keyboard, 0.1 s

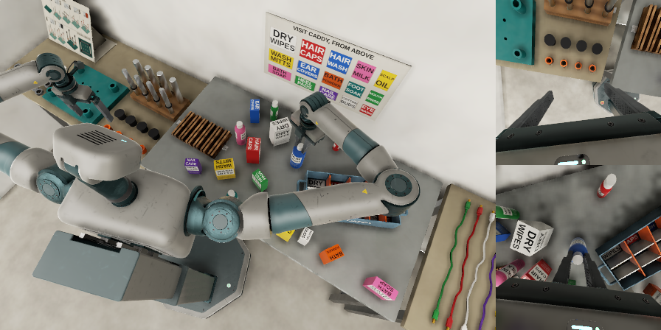R 183 939 526, -1 100 0, 60 0 -80, 28. L -655 886 657, 0 100 0, 97 0 -24, 128. Base. Camera 1890, -3 90 43, 100 3 0

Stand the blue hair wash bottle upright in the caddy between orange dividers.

R> a1 x3
